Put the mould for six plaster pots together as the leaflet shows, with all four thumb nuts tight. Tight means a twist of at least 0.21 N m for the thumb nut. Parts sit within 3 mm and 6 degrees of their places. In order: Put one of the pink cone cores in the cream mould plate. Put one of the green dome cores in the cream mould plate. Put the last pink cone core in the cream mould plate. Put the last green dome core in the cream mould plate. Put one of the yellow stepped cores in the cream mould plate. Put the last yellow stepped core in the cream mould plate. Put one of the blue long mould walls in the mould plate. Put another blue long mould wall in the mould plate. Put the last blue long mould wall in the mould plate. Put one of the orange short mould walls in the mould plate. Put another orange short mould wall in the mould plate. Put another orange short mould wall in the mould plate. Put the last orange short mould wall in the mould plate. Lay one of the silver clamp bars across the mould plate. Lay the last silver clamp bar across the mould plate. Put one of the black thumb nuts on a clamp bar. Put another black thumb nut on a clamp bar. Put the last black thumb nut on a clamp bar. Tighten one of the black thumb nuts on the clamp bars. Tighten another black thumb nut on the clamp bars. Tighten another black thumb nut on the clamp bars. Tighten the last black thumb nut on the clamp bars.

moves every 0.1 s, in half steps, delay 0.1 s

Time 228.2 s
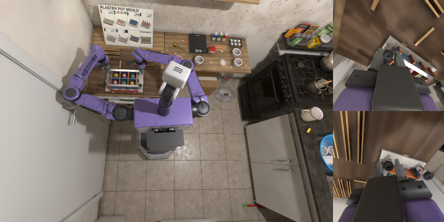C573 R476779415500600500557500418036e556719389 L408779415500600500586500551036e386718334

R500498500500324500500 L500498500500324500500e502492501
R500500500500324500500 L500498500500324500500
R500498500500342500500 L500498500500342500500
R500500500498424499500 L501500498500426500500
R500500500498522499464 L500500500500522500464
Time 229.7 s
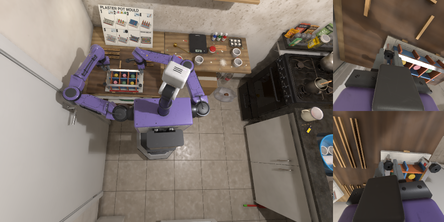C573 R476779415500600500515500401026e556720389 L408779415500600500600500508026e386719334

R503500500500674500500 L501500498500676500500
R503500500500674500500 L501500498500674500500
R503500500500674500500 L500500500500674500500
R503500500500676500500 L500500500500674500500
R503500500500676500500 L498500499500674500500
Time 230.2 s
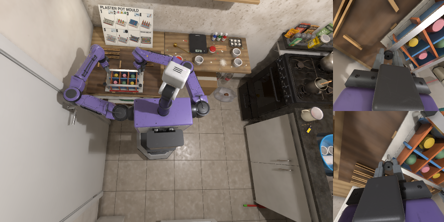C573 R476779415500600500418500443026e556725390 L408779415500600500551500414026e386722334

R501500498499676502500e498534499 L498500499500676500500e500502497
R501500498499676502500 L500500500500676500500
R502500501500676500500 L501500498500676500500
R502500501500668500500 L502500497500668500500e499512502
R501500498500656500500 L502500497500656500500
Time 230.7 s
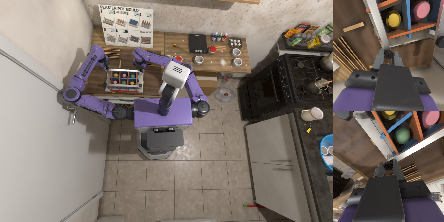C573 R476779415500600500413500549028e556731390 L408779415500600500445500416027e386722334

R500500497500638500500 L501500498500638500500
R498500499500620500500 L500500500500622500500
R500500500500602500500 L500500500500602500500
R502500501500586500500 L500500500500586500500
R500500500500566500500 L500500500500566500500
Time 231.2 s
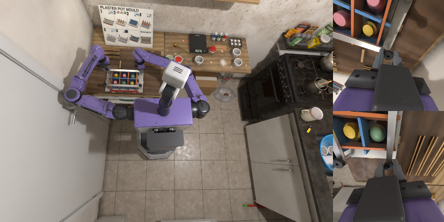C573 R476779415500600500481500598028e556735389 L408779414500600499401500488027e386724334

R499500502500548500500 L500500500501548498500
R499500502500530500500 L500500500501530498500
hold
L500500500500508500500
hold
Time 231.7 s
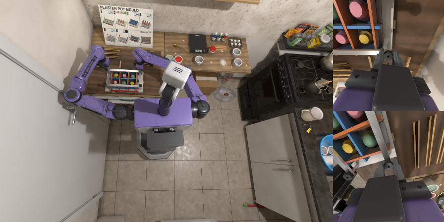C573 R476779414500600500513500599027e555737389 L408779414500600500402500519026e385724333

hold
hold
R500500503500502500515 L500500500500502500514
R500500503500502500514
R500500500
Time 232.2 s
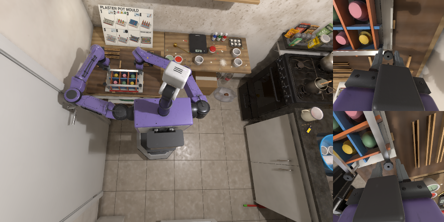C573 R476779415500600500514500599041e555737389 L408779414500600500402500520040e385724334

hold
R500486497 L500486500
R501464498 L500464500
R503434492500494500500 L499432494500494500500
R506406479500486500500 L496404479500486500500
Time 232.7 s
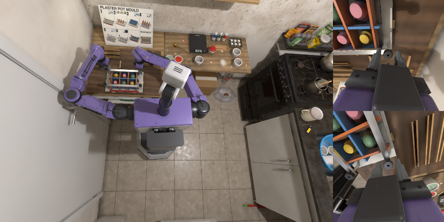C573 R476776415500600500514500599040e555736389 L408777414500600500402500521040e385723333

R511388458500474500520 L491388458500474500520
R517382438500462500500 L486384439500464500500
R520392430500458500500 L482392431499458502500
R519408432500458500500 L482408434499460502500
R515434446498468499500 L484432448499468502500
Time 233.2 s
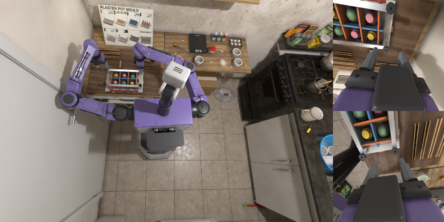C573 R478757406499600501496499600060e558725390 L406757406500600501400500503060e384720328

R510460467498480499500 L490460467
R506480485498490499500 L495480484498488499500
hold
R501498498
hold
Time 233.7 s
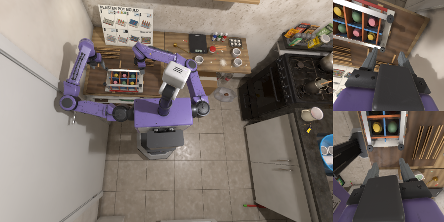C573 R480750401500600500484500599060e560719390 L404750401500600500400500491060e383720323

hold
hold
R500500500
hold
hold
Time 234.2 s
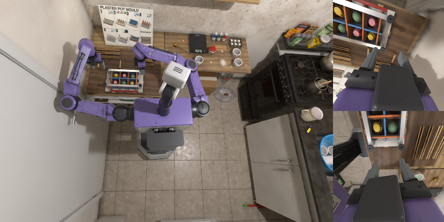C573 R480750401500600500484500599060e560719390 L404750401500600500400500491060e383720323

hold
hold
hold
hold
hold
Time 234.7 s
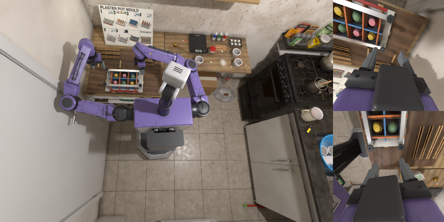C573 R480750401500600500484500599060e560719390 L404750401500600500400500491060e383720323

done
